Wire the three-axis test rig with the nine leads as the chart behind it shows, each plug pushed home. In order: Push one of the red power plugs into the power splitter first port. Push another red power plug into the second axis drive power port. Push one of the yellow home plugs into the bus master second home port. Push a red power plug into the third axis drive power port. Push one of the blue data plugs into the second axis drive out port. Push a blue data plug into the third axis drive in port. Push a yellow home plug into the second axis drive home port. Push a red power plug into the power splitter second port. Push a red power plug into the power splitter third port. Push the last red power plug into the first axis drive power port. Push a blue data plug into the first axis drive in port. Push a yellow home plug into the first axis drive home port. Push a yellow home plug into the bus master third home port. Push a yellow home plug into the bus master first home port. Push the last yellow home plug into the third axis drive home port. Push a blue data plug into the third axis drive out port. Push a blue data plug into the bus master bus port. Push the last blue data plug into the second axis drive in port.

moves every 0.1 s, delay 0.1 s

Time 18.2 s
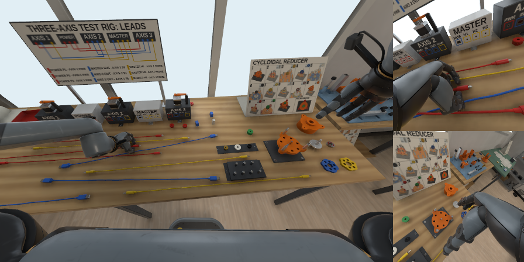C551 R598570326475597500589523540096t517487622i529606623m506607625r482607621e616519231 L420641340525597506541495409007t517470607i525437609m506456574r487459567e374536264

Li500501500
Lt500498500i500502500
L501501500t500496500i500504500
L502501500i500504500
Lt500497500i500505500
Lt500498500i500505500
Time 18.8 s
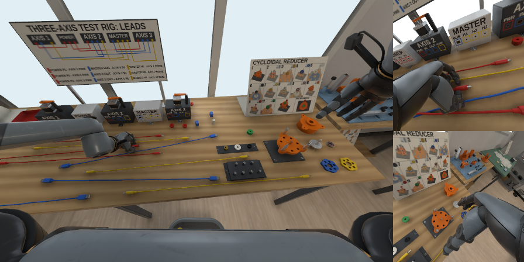C551 R598570326475597500589523540096t517487622i529606623m506607625r482607621e616519231 L420641340525597506541495409003t517467607i525439609m506456574r487459567e374536264

Lt500498500i500505500
Lt500497500i500503500
Lt500499499i500503498
Lt501495498i500506497m500500497r500500497
Lt501493496i499509495
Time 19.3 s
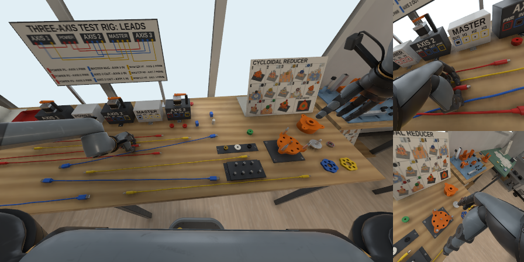C551 R598570326475597500589523540096t517487622i529606623m506607625r482607621e616519231 L420641341525597506541495409000t517465608i525442609m506456574r487459567e374536264

Lt501493497i499508496m500500497r500500497
Lm500500497r500500497
Lm500500497r500500497
Lm500500497
Lm500500497r500500497
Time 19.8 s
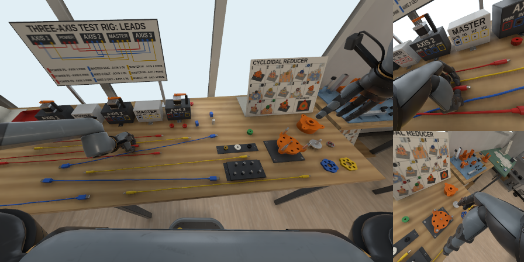C551 R598570326475597500589523540096t517487622i529606623m506607625r482607621e616519231 L420641340525597506541495409000t517464607i525443608m506456569r487459561e374536264

hold
L500500499t502492497i499508496m500500497r500499497
L500497499t502491496i499510495m500500497
L500493500r500499498
L500484501t502490495m500499498r500499498
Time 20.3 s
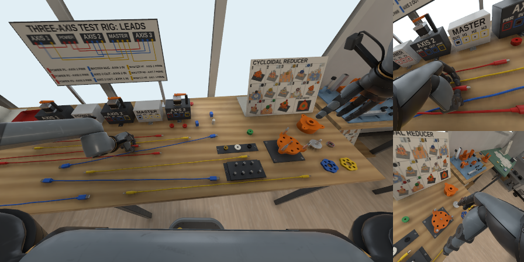C551 R598570326475597500589523540096t517487622i529606623m506607625r482607621e616519231 L420640340525597506541495409000t516464607i525444609m506456565r487458558e373535264

L498475500500499500500
L492464500499495499500
L483457499499490499500
L470457499498482498500
L459464498497474498500
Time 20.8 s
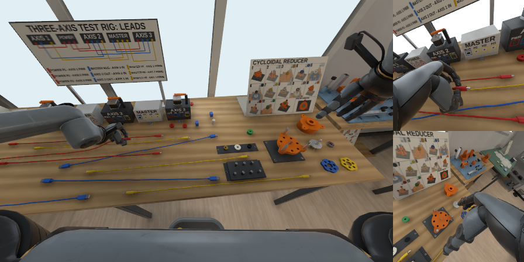C551 R598570326475597500589523540096t517487622i529606623m506607625r482607621e616519231 L413621340525596508554493416000t516464607i525444609m506455564r486458556e372530250

L452475498497471498500
L451485500497470498500
L451493501497470498500
L451496501497470498500
L451497500496470498500
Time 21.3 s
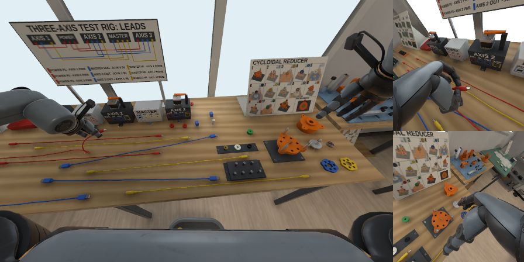C551 R598570326475597500589523540096t517487622i529606623m506607625r482607621e616519231 L387613340523596516590486458000t516464607i525444609m506455564r486458556e373528244

L452497500496470498500
L452499501497471498500
L452502502497471499500
L452512504497470499500
L453523506497471498500
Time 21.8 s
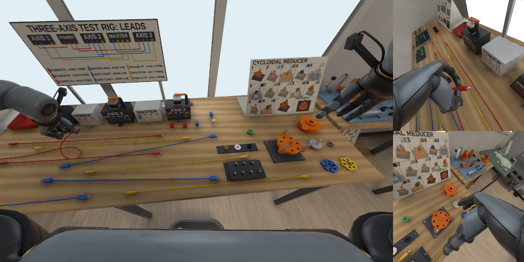C551 R598569326475597500589523540096t517487622i529606623m506607625r482607621e616519231 L361614341517596522597480513000t516464607i525444609m506455564r486458556e373530252

L460528506497476499500e503509534
L469526505498482500500
L480517505500488500500
L489512501500492500500
L495504500
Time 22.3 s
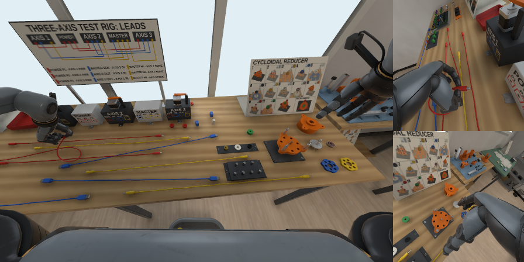C551 R598569326475597500589523540096t517487622i529606623m506607625r482607621e616519231 L346626344512597523588479543000t516464607i525444609m506455564r486458556e374535265

hold
L500500500
hold
hold
hold
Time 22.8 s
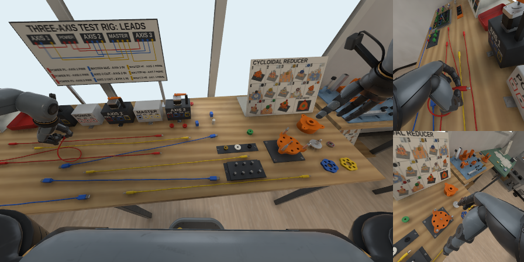C551 R598569326475597500589523540096t517487622i529606623m506607625r482607621e616519231 L345626344512597523588479543000t516464607i525444609m506455564r486458556e374535265

hold
hold
hold
hold
hold
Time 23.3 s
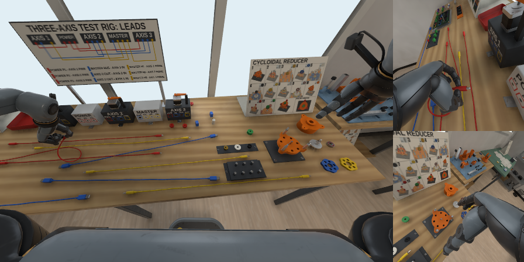C551 R598569326475597500589523540096t517487622i529606623m506607625r482607621e616519231 L345626344512597523588479543000t516464607i525444609m506455564r486458556e374535265

L500500502500499500500
L499504514500495500500
L499509527501491500500
L499511535501493500500
L498511535
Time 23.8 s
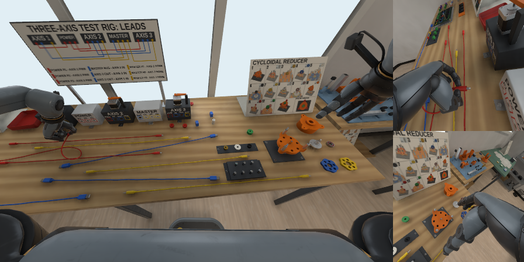C551 R598569326475597500589523540096t517487622i529606623m506607625r482607621e616519231 L345629353510596525583478551000t516464607i525444609m506455564r486458556e377540276

L497509530
L498506524501500501500
L498502518
L499501513
L499501508
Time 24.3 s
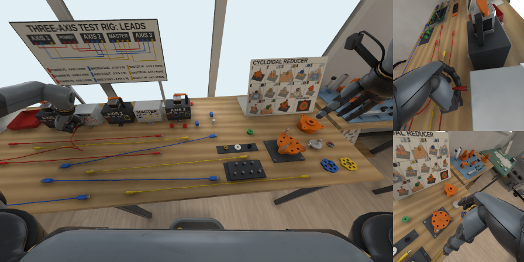C551 R598569326475597500589523540096t517487622i529606623m506607625r482607621e616519231 L344632366510596525583478551000t516464607i525444609m506455564r486458556e383547288

L500500506
L499499504
hold
L500500503
hold
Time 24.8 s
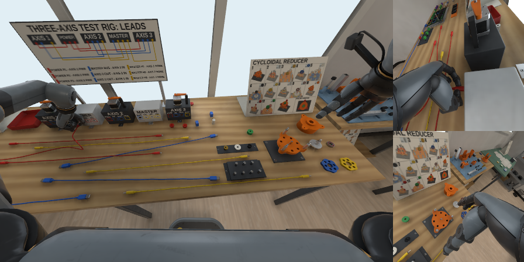C551 R598569326475597500589523540096t517487622i529606623m506607625r482607621e616519231 L343632367509596525583479551000t515464607i525444609m506455564r486458556e385548289

hold
hold
L501500503t505485492i499515490r500500501
L502500504t506481489i499518487
hold
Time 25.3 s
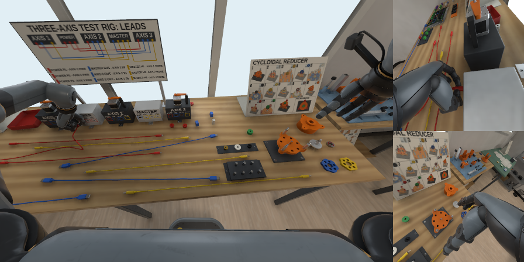C551 R598569326475597500589523540096t517487622i529606623m506607625r482607621e616519231 L344632368509596525583479551000t515463606i525444609m506455564r486458557e385549290

L502499504i498519487
L503499505r500500499
L503499507
L503500508
L505500510
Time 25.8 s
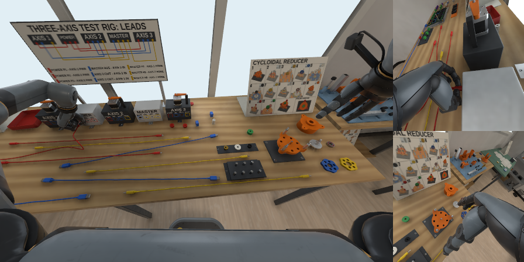C551 R598569326475597500589523540096t517487622i529606623m506607625r482607621e616519232 L344632369509596525583479552000t514462606i525444609m506455564r486458556e386549291

R501501501 L506500511
L506499513
L506499514
L507500514
L507500513
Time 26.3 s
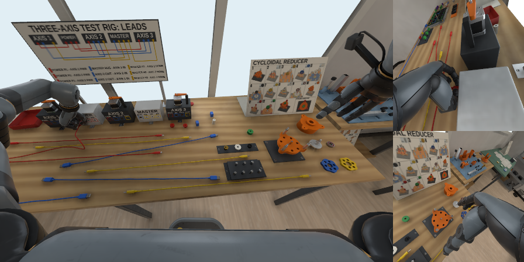C551 R598569326475597500589523540096t517487622i529606623m506607625r482607621e617519232 L344633372509596525583479552000t513461606i525443609m506455564r486458556e388551294

L507500511
hold
hold
hold
L505499508t506487493i499516490
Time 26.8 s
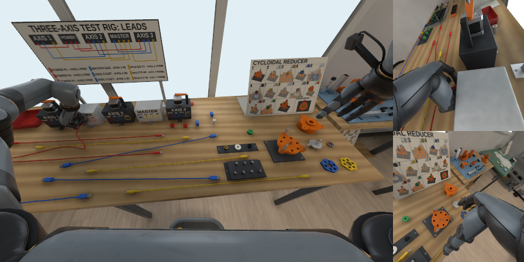C551 R598569326475597500589522540096t517487622i529606623m506607625r482607621e617519232 L344633372509596525583479552000t513461606i525443609m506455564r486458556e388551294

L503499506t502496498i499506497
L501499505t500501500i500500501
L499499504t500502500i500499500
L499500502t501503500i500499500
R500500501 L500500501t501503500i500498499
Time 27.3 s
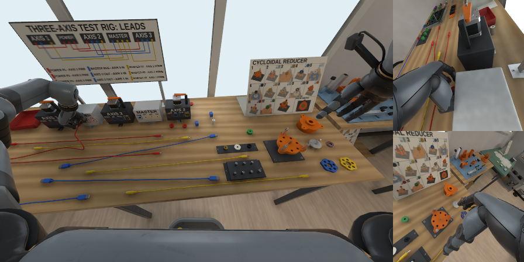C551 R598570326475597500589523540096t517487622i529606623m506607625r482607621e616519231 L343632371509596526583479551000t512462605i525441610m506455564r486458556e387551293

R499500501 L499500500t502506501i501496499m500500502r500501502
R499500502 Lt504507501m500501505r500501505
Lt505507502i500498500m500502507r500500506
L500497500t506507502i500499500m500501507r500501505
L499489498t506509502i500497500m500500506r500501505
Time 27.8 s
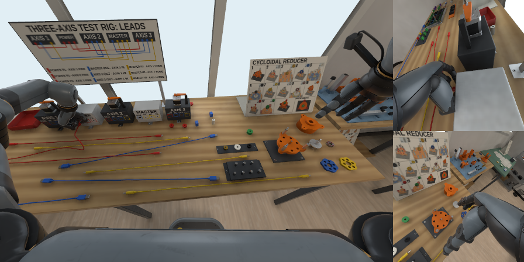C551 R598569327475597500589523540096t517487622i529606623m506607625r482607621e616519232 L343632370509596526584479551006t515469607i525437609m506457570r487458562e386550292

L499479494t506509501r500501504
R500500500 L499472483500503500500t505507501m500500503r500501503
R501500499 L502471471500508500500r500500502
L512479460500515501500t499498500m500500501
L525488458501521501500t497496499
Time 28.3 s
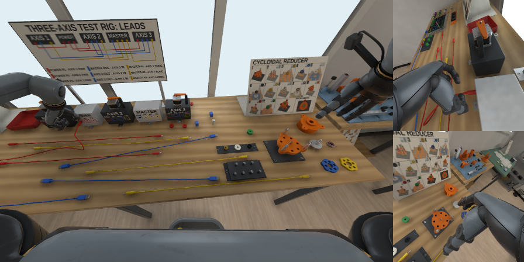C551 R598570326475597500589523540096t517487622i529606623m506607625r482607621e616519231 L345620359511596525589480540016t521478608i526435609m506457575r487460566e377537275

L542497472502526501500t497496499
L555502490502528501500t498497500
L562505501501529502500
L562505505502528502500
L562504504502528502500e501496500
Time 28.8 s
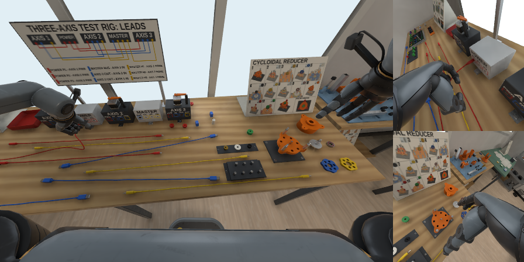C551 R598570326475597500589523540096t517487622i529606623m506607625r482607621e616519231 L373621352519596522598483490011t517473608i526435609m506457575r487460567e373532261

L562504503502529501500e502496504
L562504504502529501500
L562505504502528502500
L563504505502528502500
L562504505502528502500
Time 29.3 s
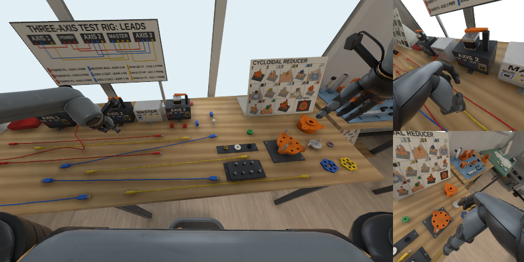C551 R598570326475597500589523540096t517487622i529606623m506607625r482607621e616519231 L407623354524596513580488441011t517473608i526435609m506457575r487460567e375532266

L562504504503528501500
L561504504503528501500e509502524
L552504503502524501500
L541503503501518501500
L527502502501512501500
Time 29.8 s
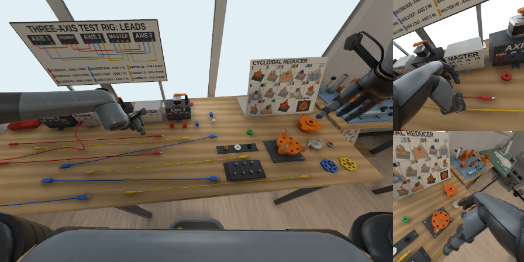C551 R598570326475597500589523540096t517487622i529606623m506607625r482607621e616519231 L436625356525597506546493411011t517473608i526435609m506457575r487460567e379533278

L516501501501508500500
L507500500
hold
hold
hold
hold
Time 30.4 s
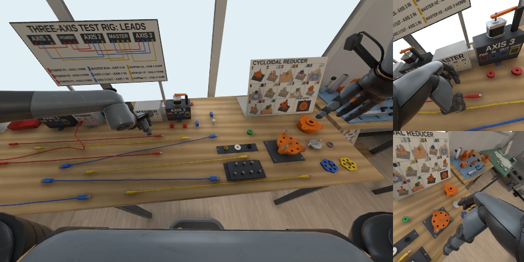C551 R598570326475597500589523540096t517487622i529606623m506607625r482607621e616519231 L440625356526597505539494408011t517473608i526435609m506457575r487460567e380534280

L503508500
L506515500500501500500
L509521501
L510524502500501500500
L510526501
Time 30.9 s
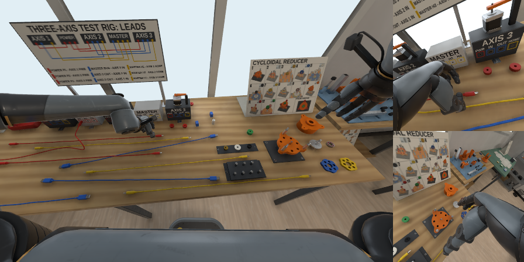C551 R598570326475597500589523540096t517487622i529606623m506607625r482607621e616519231 L444634357526597504538494408011t517473608i526435609m506457575r487460567e383538285

L507524500e509511515
L504517500
L501509500
hold
hold
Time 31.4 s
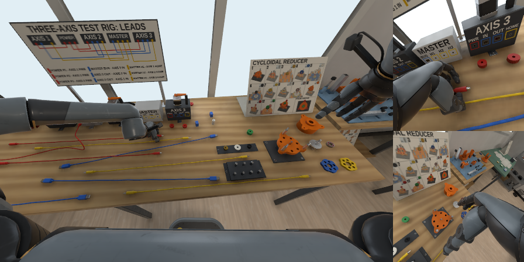C551 R598570326475597500589523540096t517487622i529606623m506607625r482607621e616519231 L446641357526597504538494408011t517473608i526435608m506457575r487460567e385542289

L500502500i500500501
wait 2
L499501500t500496500i500504500
L498501500
Lt500496500i500505500
Lt500497500i500504500
Li500504500
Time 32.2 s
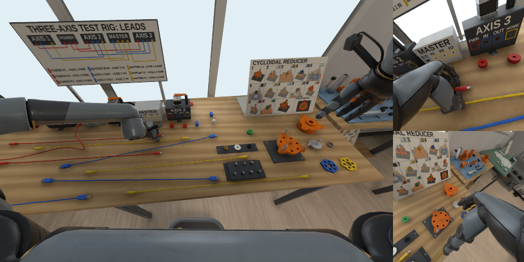C551 R598570326475597500589523540096t517487622i529606623m506607625r482607621e616519231 L446641357526597504538494408005t518469607i525439608m506457575r487460567e385542289

Li500504500
Lt500498500i500504500
Lt500497500i500504500
Lt499500500i500501500
Lt500497498i500503498m500500498r500500499
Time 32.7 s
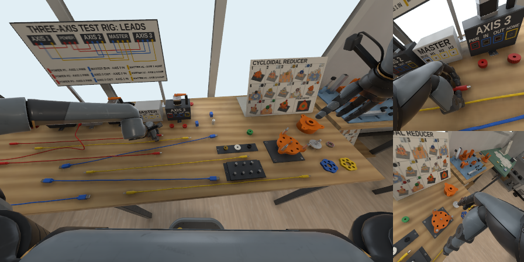C551 R598570326475597500589523540096t517487622i529606623m506607625r482607621e616519231 L445641357526597504538494408001t518467608i525444609m506457575r487460567e385541289

L499499499t501494497i500506496m500500497r500500497
L499495499t501490496i499508495
L500487500t501493497i499506496m500500497r500500497
L500479500t501495499i500504499m500500497r500500497
L496468500500497500500t502497499m500500497
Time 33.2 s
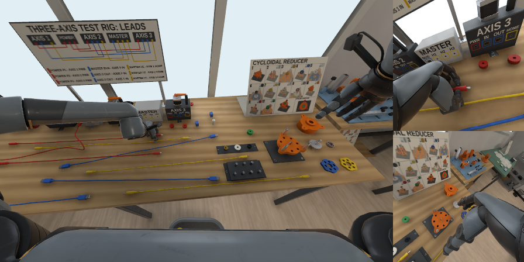C551 R598570326475597500589523540096t517487622i529606623m506607625r482607621e616519231 L445638357526597504538494408000t517466606i525445608m506456571r487459563e384539287

L489457499499492500500m500500497r500500497
L478455498498485499500t501496499m500500497r500500497
L467461496497477498500t501494498i500505497m500500497
L460471495497471498500t501493497i499506496m500500497r500499497
L459482494497469498500t502492497i500507496m500500497
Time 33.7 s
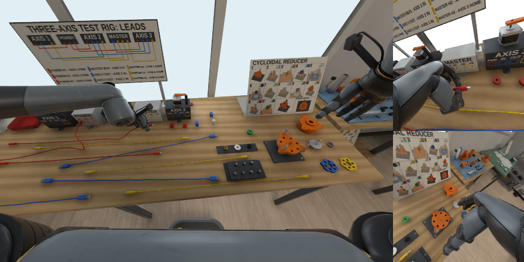C551 R598570326475597500589523540096t517487622i529606623m506607625r482607621e616519231 L434617356526596509561491422000t517466607i525445609m506456567r487459559e378531275

L459490494496469498500t502491496i499508495m500499498
L459495494496470498500t502490496i499509495m500499498r500499499
L459497494497470499500
L458497494497469499500t502490496i499510495r500499499
L459498493496470498500i499509495e500497496
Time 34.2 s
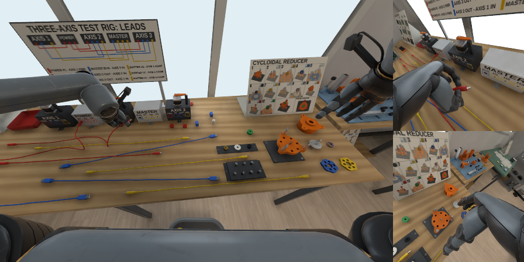C551 R598570326475597500589523540096t517487622i529606623m506607625r482607621e616519231 L412613353522596517593484467000t517465607i525445609m506455563r487458557e376530269

L459500493496470498500i499510494
L459508494497470499500
L459520493497470499500t503490495
L464527492497473498500
L470529493498478499500
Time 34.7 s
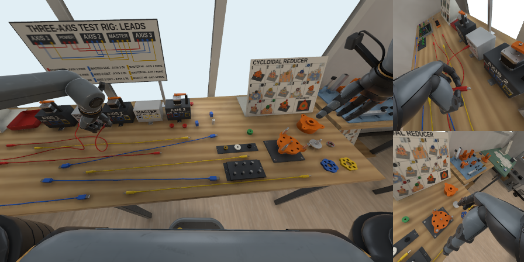C551 R598569326475597500589523540096t517487622i529606623m506607625r482607621e616519231 L390617349515596522595480522000t516465607i525445609m506455563r486457556e376532270

L479524495499485500500
L487516497499490500500
L493508498499495500500t503491496i499509495
L498503499500498500500t503495498i500506497
Lt503496498i500505497
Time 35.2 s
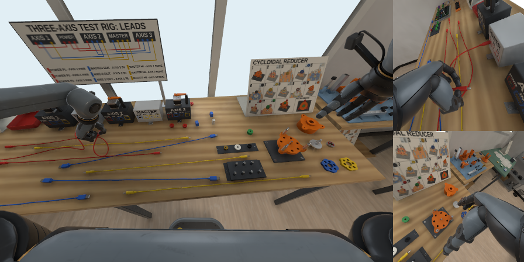C551 R598569326475597500589523540096t517487622i529606623m506607625r482607621e616519231 L381627348511597523588480543000t516466607i525445609m506455563r486457556e377535273

hold
hold
hold
hold
hold
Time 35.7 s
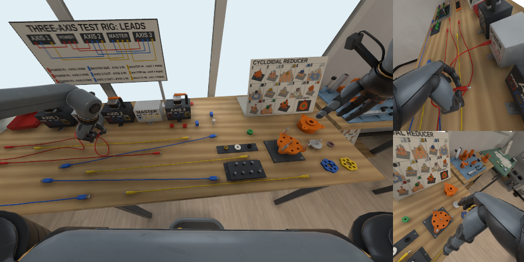C551 R598569326475597500589523540096t517487622i529606623m506607625r482607621e616519231 L382627348511597523588480543000t518467607i525445609m506455563r486457556e377535273

L497504511503500500500
L495507524506501500500
L496510532
L497511534502500501500t501493497
L498509531t501492497i499506496
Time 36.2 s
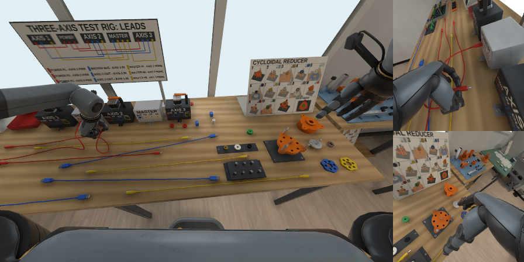C551 R598569326475597500589523540096t517487622i529606623m506607625r482607621e616519231 L380630358512595528588477541000t518467607i525445609m506455563r486457556e380539281

L498505525t501491497i499507496
L498502518t502490496i499508495
L499501512t503490495i499509494e507501510
L499500508t503491496i499509495
L499500506t502494498i499506497
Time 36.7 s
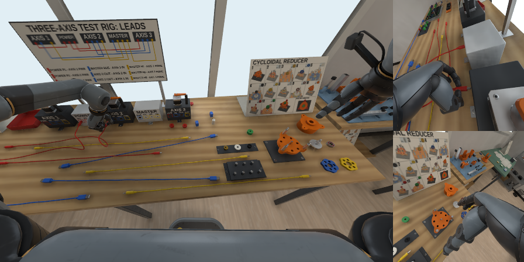C551 R598570326475597500589523540096t517487622i529606623m506607625r482607621e616519231 L379633369511595528588478541000t517466607i525445609m506455563r486457556e385542289

L500500504t502495498i500505497
L500500503
hold
L500500502t502494497i499507496
Lt502492497
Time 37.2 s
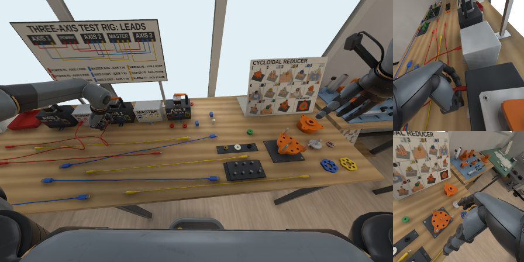C551 R598570326475597500589523540096t517487622i529606623m506607625r482607621e616519231 L379633370511595528588478541000t517466607i525445609m506455563r486457556e385542290

Lt503491496i500508495
Lt503489495i499511493r500500501
L501500502t505482491i499517489m500500501
L501500503t505480489i499519487
L501500504t505480489i499519486
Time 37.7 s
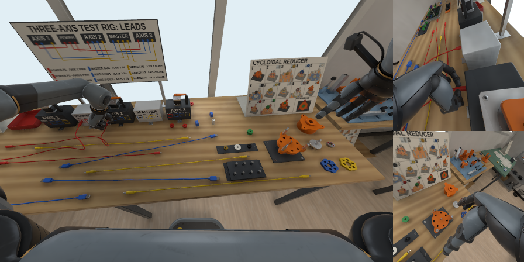C551 R598570326475597500589523540096t517487622i529606623m506607625r482607621e616519231 L379633370511595528588478541000t517465607i525445609m506455564r486457557e385542290

hold
L502499505m500500499r500500499
L503499506
L504500507
L504500509
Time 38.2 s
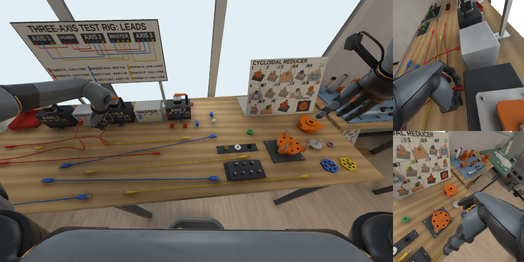C551 R598570326475597500589523540096t517487622i529606623m506607625r482607621e616519232 L379633371510595528588478542000t515464607i525445609m506455563r486457556e386543291

L504499511
R501501501 L505499512
L506499513
L506499513
L506499513501502499500
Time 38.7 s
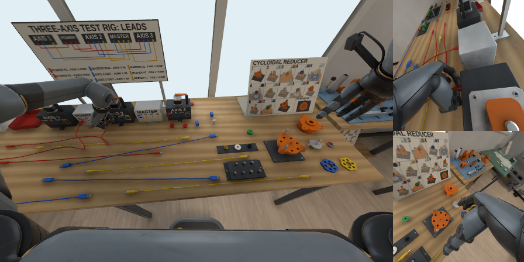C551 R598569326475597500589523540096t517487622i529606623m506607625r482607621e616519232 L380633374510596528588478542000t513462606i525444609m506455563r486457556e388544294

L506499513t507483490
L506499512
hold
hold
hold
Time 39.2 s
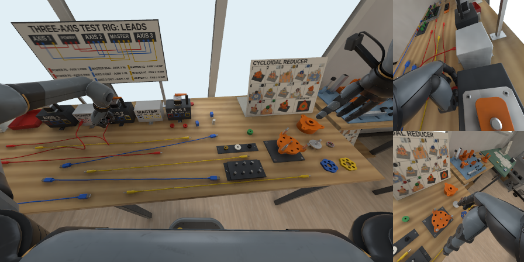C551 R598569326475597500589522540096t517487622i529606623m506607625r482607621e617519232 L380633375511595528588478542000t512461605i525444609m506455563r486457556e388544293

L506500508
L505500507t505491495i499512493
L503500505t501499500i500502500
R501501503 L501500503500501500500t500501500i500499500
R500501503 L499500502t500502500i500499500
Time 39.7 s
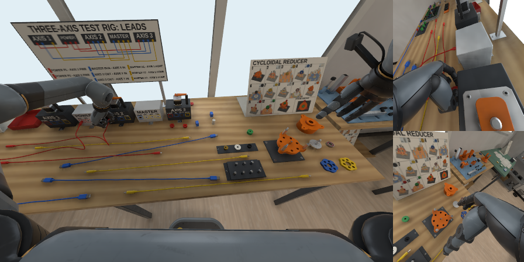C551 R598570326475597500589523540096t517487622i529606623m506607625r482607621e616519231 L379633374511595529588477541000t512462606i525443609m506455563r486457556e387544293

L498501501t500502500i500499499
L498501500t500503500i500499499
R499500500 L498500498t502506501i500496500m500501504r500501503
Lt505507502m500500506r500502506
R499500501 Lt505505502m500500506r500503507
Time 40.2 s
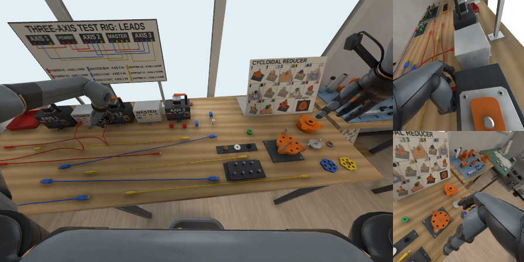C551 R598570327475597500589523540096t517487622i529606623m506607625r482607621e616519231 L378633374511595528588477541003t513467606i525439609m506456565r487458557e387544292

Lt503501501m500500506r500502506
R500500500 Lm500500505r500500505
R501500499 L500495499t501503500i500497500m500500505
L499486496m500500503
R501500498 L499477488500502500500r500500501
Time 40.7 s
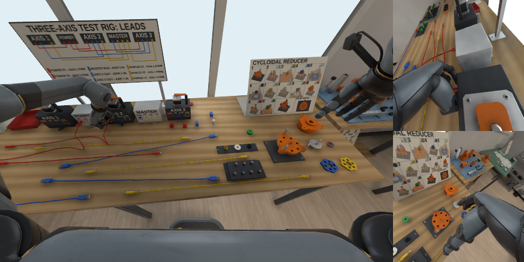C551 R598570327475597500589523540096t517487622i529606623m506607625r482607621e616519231 L378631373511595528588478541008t517471607i525436609m506456574r487460566e386542290

L499471476500505500500
R500499499 L505474464501510501500
L517482457501517502500
L533492462501523502500
L549500478501526502500
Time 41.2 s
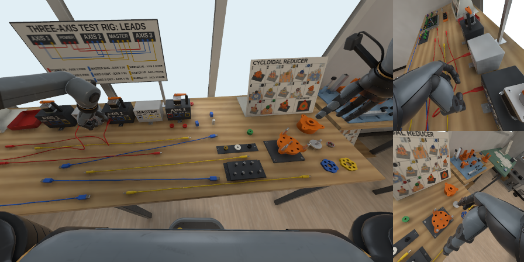C551 R598570326475597500589523540096t517487622i529606623m506607625r482607621e616519231 L383620357514595527595479522011t517473607i526435609m506456575r487460567e377532271

L559503493501526502500
L563505499501526502500
L563505501501527502500e508498517
L563504500501527502500
L562503499502526502500
